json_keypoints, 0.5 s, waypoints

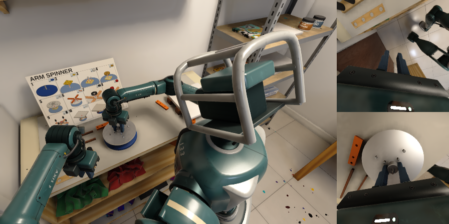R 500 -50 74, 0 0 -100, -95 -32 1, 27. L 389 220 188, 0 0 -100, -92 -38 0, 22. Base. Camera 41 331 771, 31 -63 -71, -87 -49 5
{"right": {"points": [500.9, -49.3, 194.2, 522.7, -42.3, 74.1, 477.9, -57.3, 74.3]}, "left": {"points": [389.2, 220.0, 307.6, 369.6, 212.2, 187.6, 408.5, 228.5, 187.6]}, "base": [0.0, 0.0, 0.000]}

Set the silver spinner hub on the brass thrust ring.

{"right": {"points": [499.9, -49.6, 192.2, 528.0, -40.5, 72.1, 470.8, -59.7, 72.4]}, "left": {"points": [389.1, 220.1, 307.5, 369.6, 212.4, 187.5, 408.5, 228.6, 187.5]}}
